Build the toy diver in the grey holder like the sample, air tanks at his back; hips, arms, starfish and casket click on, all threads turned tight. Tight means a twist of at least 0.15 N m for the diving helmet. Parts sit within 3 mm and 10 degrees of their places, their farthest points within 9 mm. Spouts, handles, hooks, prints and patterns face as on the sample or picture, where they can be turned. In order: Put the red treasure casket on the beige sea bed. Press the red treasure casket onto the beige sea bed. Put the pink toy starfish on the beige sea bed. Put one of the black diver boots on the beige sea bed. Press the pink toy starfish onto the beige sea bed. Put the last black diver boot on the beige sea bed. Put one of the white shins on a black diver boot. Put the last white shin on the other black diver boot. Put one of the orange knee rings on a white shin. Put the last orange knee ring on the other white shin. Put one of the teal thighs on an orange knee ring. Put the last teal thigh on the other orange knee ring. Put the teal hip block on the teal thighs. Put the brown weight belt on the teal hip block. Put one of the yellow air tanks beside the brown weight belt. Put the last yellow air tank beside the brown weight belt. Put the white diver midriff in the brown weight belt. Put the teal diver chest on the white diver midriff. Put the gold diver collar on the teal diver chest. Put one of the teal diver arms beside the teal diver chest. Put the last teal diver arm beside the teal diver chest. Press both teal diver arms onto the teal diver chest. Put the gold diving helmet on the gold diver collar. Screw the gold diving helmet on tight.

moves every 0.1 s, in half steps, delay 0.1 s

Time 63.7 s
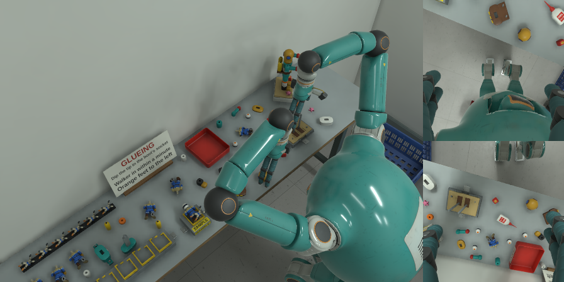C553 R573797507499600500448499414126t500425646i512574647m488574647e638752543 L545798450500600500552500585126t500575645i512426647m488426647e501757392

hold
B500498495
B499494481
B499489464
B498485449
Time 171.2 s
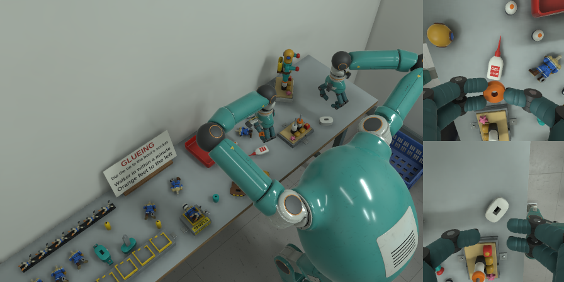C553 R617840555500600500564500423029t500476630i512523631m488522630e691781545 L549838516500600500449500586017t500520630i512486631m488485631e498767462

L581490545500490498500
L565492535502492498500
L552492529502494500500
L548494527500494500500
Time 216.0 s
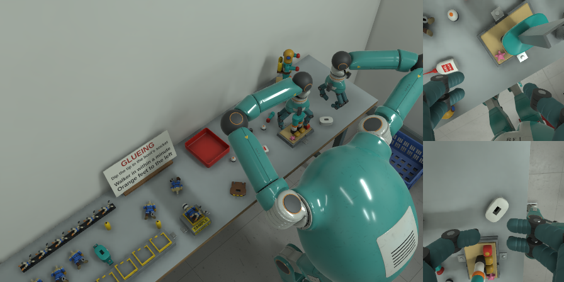C553 R618840555500600500564500423029t500476630i512523631m488522630e692781545 L572833518499600501600501495074t500547645i512455646m488455646e508778476

L445526415498566500500e425526453
L435530409498572500500e419530441
L425530411498576500500e419532429
L419530417498578500500e423534419
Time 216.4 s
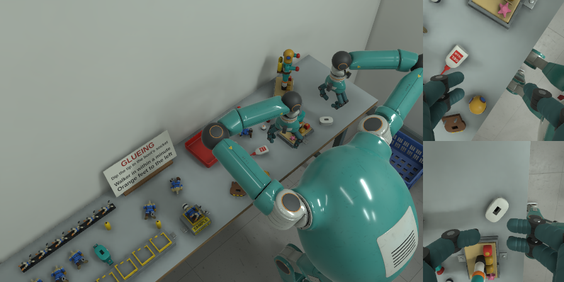C553 R618840555500600500564500423029t500476630i512523631m488522630e692781545 L562838501499600501588501453075t500547645i512455646m488455646e495782467

L411530425498576500500
L405528431498576500500
L401530437498576502500
L401528441498574502500e452524375
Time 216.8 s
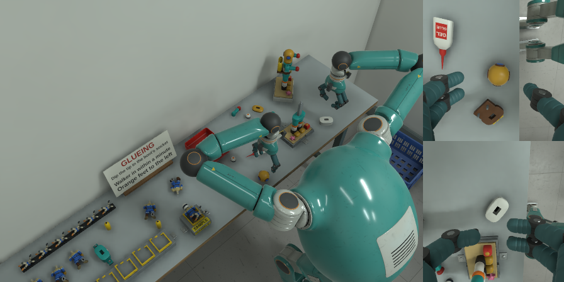C553 R617840555500600500564500423029t500476630i512523631m488522630e692781545 L539845482500600501541501409075t500547645i512455646m488455646e475793439

L409526449498566500500e468512378
L423522457498558500500
L446516469498542500500
L468508482500524500500
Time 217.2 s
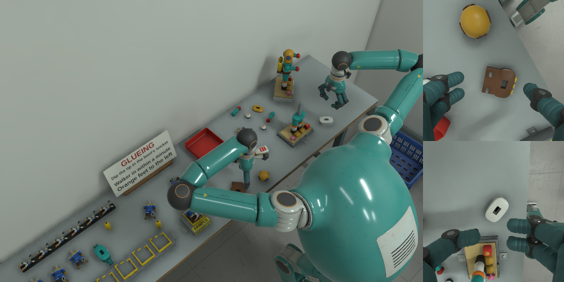C553 R617840555500600500564500423029t500476630i512523631m488522630e692781545 L522850472500600500499500400075t500547645i512455646m488455646e470795419

L484502494500512502500
hold
L500500500500500500500
hold
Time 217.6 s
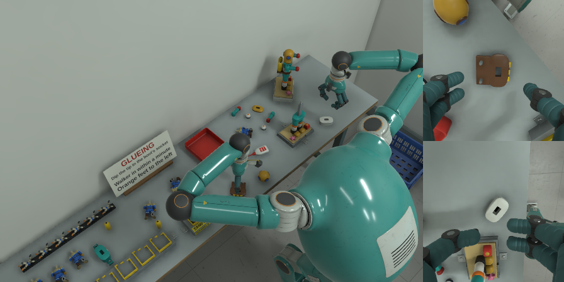C553 R618840555500600500564500423029t500476630i512523631m488522630e691781545 L518851469500600500487500401075t500547645i512455646m488455646e470795412

hold
L502510502
L500522502
L500540500
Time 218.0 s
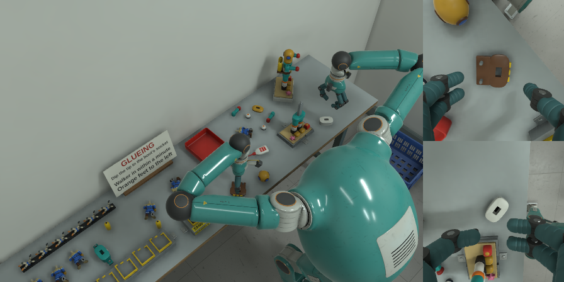C553 R618840555500600500564500423029t500476630i512523631m488522630e691781545 L518852469500600500487500401075t500547645i512455646m488455646e470796413

L500552500
L500550502
L500538502
L500526500
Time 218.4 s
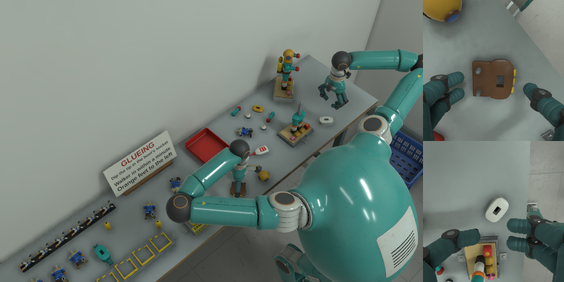C553 R617840555500600500564500423029t500476630i512523631m488522630e691781545 L518863470500600500487500401075t500547645i512455646m488455646e469802414

L500518498
L500510500
Li500499501m500499501
hold
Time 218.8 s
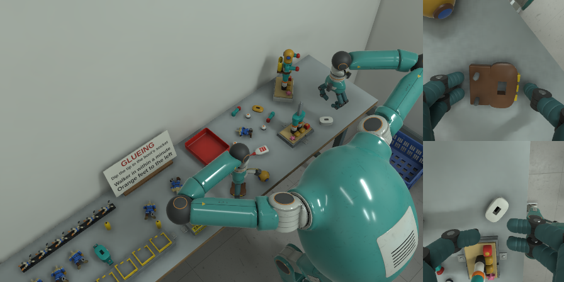C553 R618840555500600500564500423029t500476630i512523631m488522630e691781545 L518866470500600501487501401074t500547645i512456646m488455646e469803413

Li500498501
Lt500495501i500504501m500505501
Lt500494500i500505500m500505500
Lm500505500
Lt500495500i500505500m500505500
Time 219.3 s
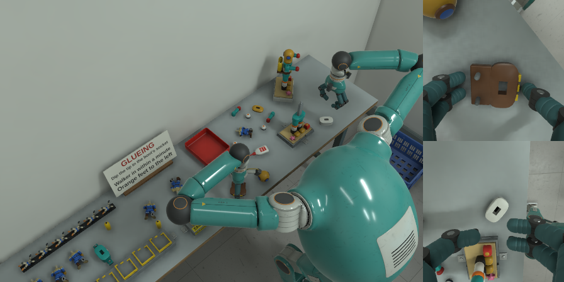C553 R618840555500600500564500423029t500476630i512523631m488522630e691781545 L518866470500600501487501401069t500543645i512458647m488457647e469803413

Lt500495500i500505500m500505500
Lt500495500i500505500
Lt500495500i500505500m500505500
Lt500495500i500505500m500505500
Lt500495500i500505500
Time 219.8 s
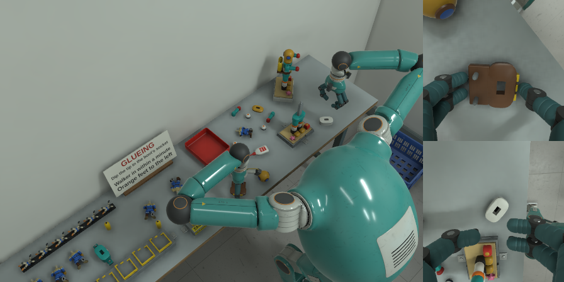C553 R618840555500600500564500423029t500476630i512523631m488522630e691781545 L518866470500600501487501401061t500539645i512460647m488460647e469803413

Lt500495500i500505500m500505500
Lt500499500i500501500m500505500
Lt500501500
Lt500497500i500502500m500502500
Lt500492499i500505500m500505500
Lt500488498i500508499m500508499
Li500509499
L500502498t500489498i500510499m500510499
L500494496
L500480498i500510499
L500458500e502472500
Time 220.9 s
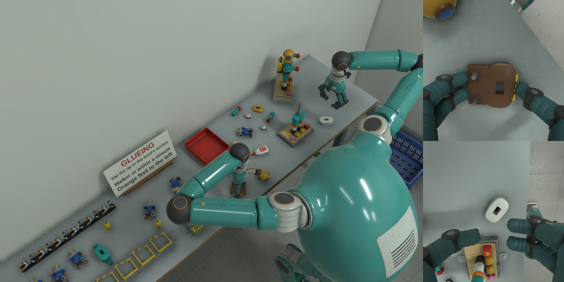C553 R617840555500600500564500423029t500476630i512523631m488522630e691781545 L518865469500600500487500401057t500536645i512462646m488462646e469802413

L500444500e502466498
L500450500e502472498
L500466500e500484498
L500482500e502492498
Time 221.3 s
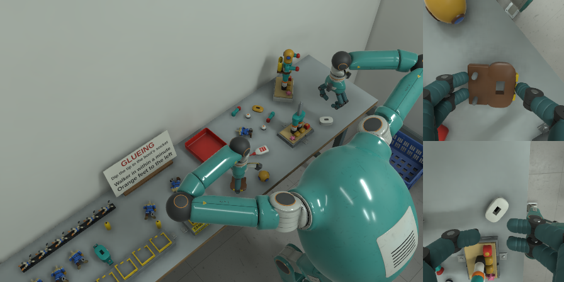C553 R618840555500600500564500423029t500476630i512523631m488522630e691781545 L518855470500600500487500401057t500536645i512462646m488462646e470797413

Le500498500
hold
hold
L508494510500496500500
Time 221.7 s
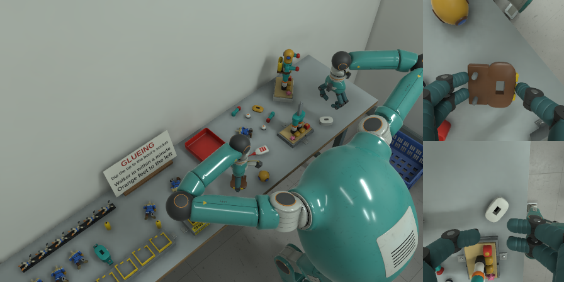C553 R617840555500600500564500423029t500476630i512523631m488522630e691781545 L518853470500600500487500401057t500536645i512462646m488462646e470796413

L518488522500492500500
L533476540500486500500
L549464555500480500500
L563454569500474500500e526476612
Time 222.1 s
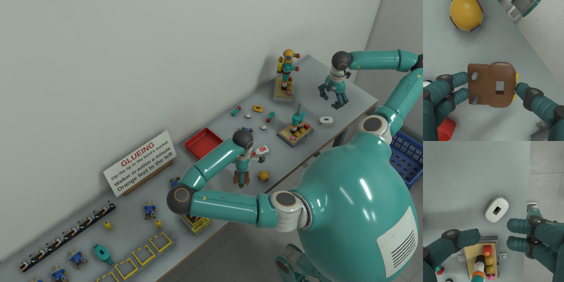C553 R617840555500600500564500423029t500476630i512523631m488522630e691781545 L523849476500600500496500400057t500536645i512462646m488462646e471796427

L569450579500470500500e538470615
Re500496498 L571448583500468500500e550466611
L573448581500468500500e558464603
L573446581500468500500e563464593
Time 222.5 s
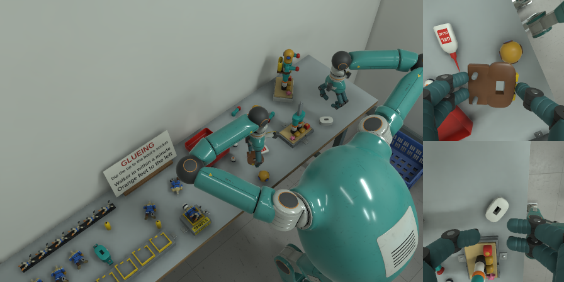C553 R618840555500600500564500423029t500476630i512523631m488522630e691781545 L539838494500600500519500402057t500536645i512462646m488462646e482788452

L573446581500470500500e571462585
L571448581502470500500e579460577
L571446583502468500500e581462567
L571448583502468500500e589464563
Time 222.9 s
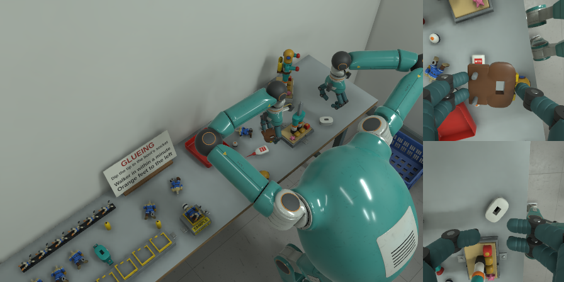C553 R617840555500600500564500423029t500476630i512523631m488522630e691781545 L555826512500600499542500409057t500536645i512462646m488462646e499780469

L571450581502470500500e593462553
L565454573502472498500
L555460561502476498500
L537470543502484500500
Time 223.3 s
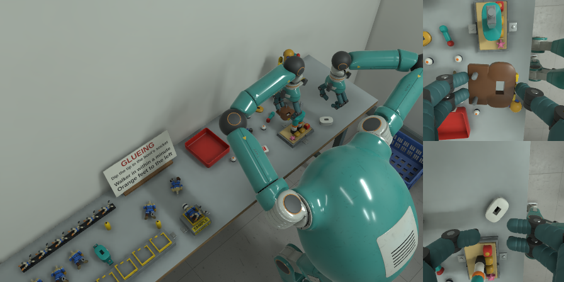C553 R618840555500600500564500423029t500476630i512523631m488522630e691781545 L568817527500600499559499419057t500536645i512462646m488462646e515774478

L522482528502490500500
L510492514
hold
hold
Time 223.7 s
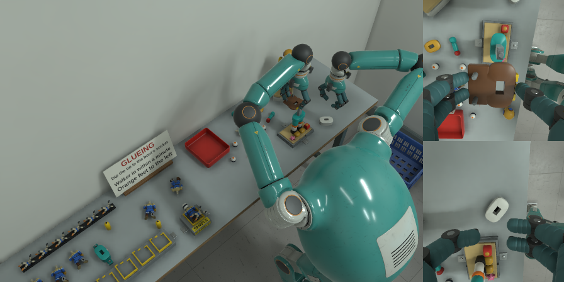C553 R618840555500600500564500423029t500476630i512523631m488522630e691781545 L574812534500600500566499425057t500536645i512462646m488462646e524771481

hold
hold
L508502506
L516502514
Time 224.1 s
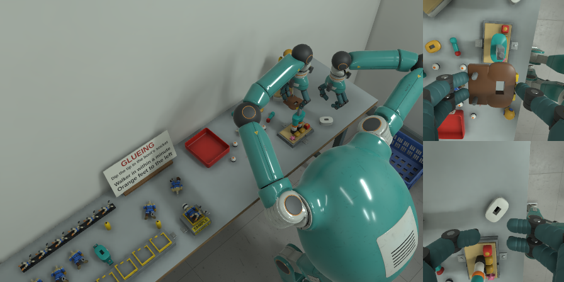C553 R617840555500600500564500423029t500476630i512523631m488522630e691781544 L575812535501600500566500425057t500536645i512462646m488462646e525771482

L526502522500500502500
L528504524
L524504520502500500500
L516504514
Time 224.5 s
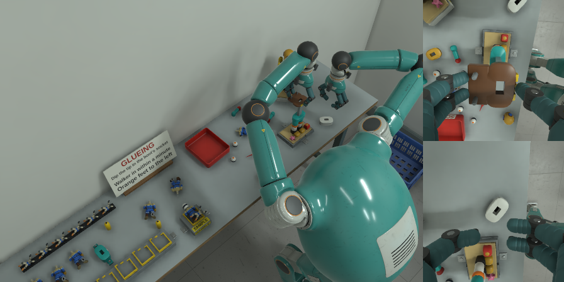C553 R618840555500600500564500423029t500476630i512523631m488522630e691781545 L580813539500600500566500425057t500536645i512462646m488462646e531772484

L508508506
L502514502
L500518500
L500518500
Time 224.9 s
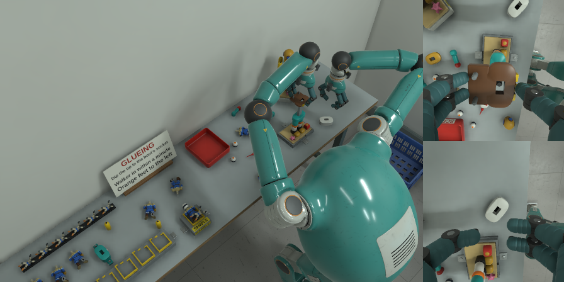C553 R617840555500600500564500423029t500476630i512523631m488522630e691781544 L581816540500600501566500425057t500536645i512462646m488462646e533773485

L500516500
L498512500
L498508500
hold
